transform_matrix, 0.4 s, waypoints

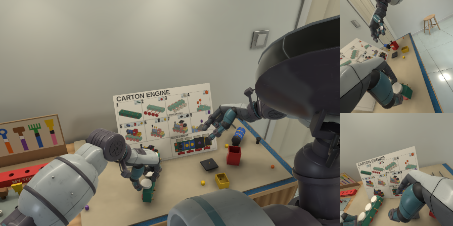R 627 -83 207, -4 75 -66, 97 -14 -22, 34, tips 22 20 154, 21 95 155, 9 55 92. L 560 180 97, 1 0 -100, -35 94 -1, 24, tips 21 -27 153, 22 -88 155, 9 -55 85. Base. Camera -66 326 822, 78 -28 -56, -33 -94 2
right matrix: 0.258 0.966 -0.035 0.627 0.644 -0.145 0.751 -0.083 0.720 -0.216 -0.660 0.207; gripper: 0.034; thumb: 0.022 0.020 0.154; index: 0.021 0.095 0.155; middle: 0.009 0.055 0.092
left matrix: -0.937 -0.348 0.013 0.560 -0.348 0.937 -0.003 0.180 -0.011 -0.007 -1.000 0.097; gripper: 0.024; thumb: 0.021 -0.027 0.153; index: 0.022 -0.088 0.155; middle: 0.009 -0.055 0.085
base: 0.000 0.000 0.000

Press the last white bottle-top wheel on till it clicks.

right matrix: 0.258 0.966 -0.035 0.627 0.645 -0.145 0.751 -0.083 0.720 -0.216 -0.660 0.208; thumb: 0.022 0.021 0.154
left matrix: -0.937 -0.348 0.013 0.561 -0.348 0.937 -0.003 0.181 -0.011 -0.008 -1.000 0.116; index: 0.022 -0.089 0.155; middle: 0.009 -0.054 0.093
